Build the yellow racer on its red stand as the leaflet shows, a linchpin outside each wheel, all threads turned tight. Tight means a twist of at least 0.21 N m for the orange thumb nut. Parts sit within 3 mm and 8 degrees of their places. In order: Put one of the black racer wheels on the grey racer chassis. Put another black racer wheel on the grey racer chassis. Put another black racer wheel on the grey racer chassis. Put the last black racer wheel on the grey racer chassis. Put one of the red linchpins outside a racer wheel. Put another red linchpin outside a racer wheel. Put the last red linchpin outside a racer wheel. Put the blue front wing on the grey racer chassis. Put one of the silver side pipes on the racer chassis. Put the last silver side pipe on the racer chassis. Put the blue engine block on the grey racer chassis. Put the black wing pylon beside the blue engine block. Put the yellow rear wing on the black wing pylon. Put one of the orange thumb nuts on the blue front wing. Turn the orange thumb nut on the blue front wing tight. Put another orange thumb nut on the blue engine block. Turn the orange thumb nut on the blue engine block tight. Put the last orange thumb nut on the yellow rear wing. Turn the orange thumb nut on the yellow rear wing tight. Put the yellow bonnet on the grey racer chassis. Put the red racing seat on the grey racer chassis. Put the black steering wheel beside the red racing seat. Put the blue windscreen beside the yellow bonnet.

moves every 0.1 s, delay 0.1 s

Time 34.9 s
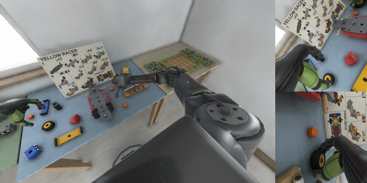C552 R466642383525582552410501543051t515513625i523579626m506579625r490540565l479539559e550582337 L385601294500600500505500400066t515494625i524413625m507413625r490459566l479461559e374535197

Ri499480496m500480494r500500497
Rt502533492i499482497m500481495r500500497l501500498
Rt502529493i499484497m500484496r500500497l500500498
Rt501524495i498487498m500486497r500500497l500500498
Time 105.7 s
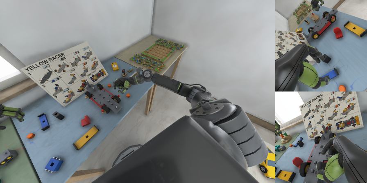C552 R467612342441544433424498565011t517528607i517566608m506544574r490540566l479539560e579595320 L363601287499600500426500433045t515483624i523423626m506423625r490460566l479461560e372557205

R501465498e504485509
R501480499e501493505
Re499499501
hold
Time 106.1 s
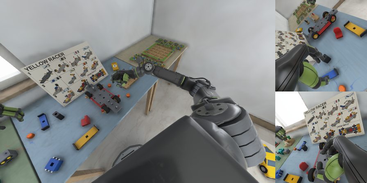C552 R467602342441544433424498565011t517528607i517566608m506544574r490540566l479539560e581590323 L363601287499600500426500433045t515483624i523423626m506423625r490460566l479461560e372557205

hold
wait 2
Rt500499501i500501502
Rt500493509i498509510
Rt501479517i497523516
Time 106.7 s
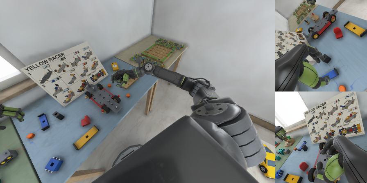C552 R467602342441544433424498565015t517526610i517569613m506544574r490540566l479539560e581591323 L363601287499600500426500433045t515483624i523423626m506423625r490460566l479461560e372557205

Rt500470515i498531512
Rt499471507i500525505
Rt498481500
Rt498490498i501506498
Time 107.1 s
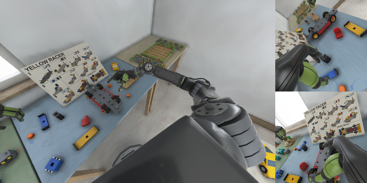C552 R467602342441544433424498565066t517492624i515603625m506544574r490540566l479539560e581591323 L363601287499600500426500433045t515483624i523423626m506423625r490460566l479461560e372557205

hold
hold
hold
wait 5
R505501508504498498500t500503501i500501500
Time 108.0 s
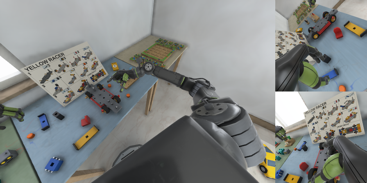C552 R467602342441544433424498565070t515488623i515601625m506544574r490540566l479539560e581591323 L363601287499600500426500433045t515483624i523423626m506423625r490460566l479461560e372557205

R509503517509497495500t500505501i500499500
R510503520510497494500t500509502i500496501m500500499r500500499l500500499
R510504519510498494500i500496500m500499500r500501500l500500499
R510504519510498494500i500496501m500500499
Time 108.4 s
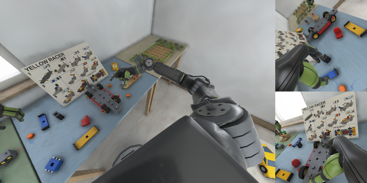C552 R471605350448558437421496562060t516496625i515598626m506544574r490540565l479539559e579588325 L363601287499600500426500433045t515483624i523423626m506423625r490460566l479461560e372557204

R510504519510497493500t500505501i500495501m500500497r500501498l500500498
R510504518510497493500t500502499i500497499m500500501r500500501l500500501
R510504518510497494500m500500502r500499501
R510504519510498494500t499501499i499499499m500500502
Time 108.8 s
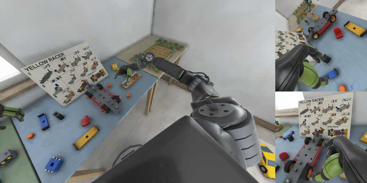C552 R476608359457571445418495557054t516499625i515593625m506543574r490540566l479539559e577585328 L363601287499600500426500433045t515483624i523423626m506423625r490460566l479461560e372557204

R510504519510498494500t499504500i499495500
R510504518511497494500t500506500i500494500
R509505518511497493500t500505500i500495500
R509504519510498493500t500505500i500495500
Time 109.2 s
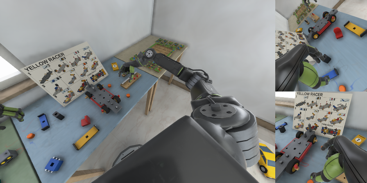C552 R480611368467583455415495553046t515505624i515587625m506543574r490540566l479539560e575583330 L363601286499600500426500433045t515483624i523423626m506423625r490460566l479461560e372557204

R510504518510497494500t500505500i500494500
R510504518510497494500t500505500i500495500e496492505
R509505518510498494500t500504500i500495500
R509505518510498494500t500504500i500495500
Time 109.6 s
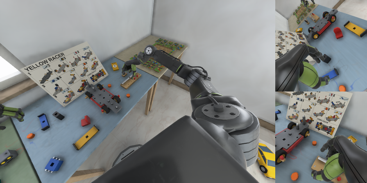C552 R485613377477591467413495548037t515510624i515581625m506543574r490540566l479539560e573580332 L363601286499600500426500433045t515483624i523423626m506423625r490460566l479461560e372557204

R510506518510497493500t500509500i500495500
R510505519510497493500t500504500i500495500
R510505518510497494500t500508500i500495500
R510505518511498494500t500503500i500495500
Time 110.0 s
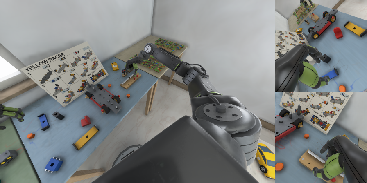C552 R489617386487597480410497544027t515517624i515575625m506543574r490540566l479539560e571578334 L363601286499600500426500433045t515483624i523423626m506423625r490460566l479461560e372557204

R509506518511498494500t500509500i500495500
R509507518510497494500t500504500i500495500
R509509517509497494500t500504500i500495500
R508513514508498495500i500498500
